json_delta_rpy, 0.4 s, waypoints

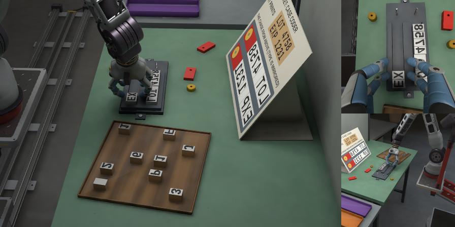R 682 73 47, 0 42 -91, 100 0 0, 38, tips 18 -27 146, 18 27 146, -18 28 147, -18 -28 146. Camera 857 -1201 927, -4 80 -60, 100 5 -1

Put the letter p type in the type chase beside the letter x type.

{"arm": {"position": {"x": 7.1, "y": -26.9, "z": 35.0}, "thumb": {"thumb_x": 0.0, "thumb_y": 0.6, "thumb_z": 0.1}, "index": {"index_x": 0.0, "index_y": 0.3, "index_z": 0.0}, "middle": {"middle_x": 0.0, "middle_y": 0.2, "middle_z": -0.4}, "ring": {"ring_x": 0.0, "ring_y": -0.2, "ring_z": 0.1}}}
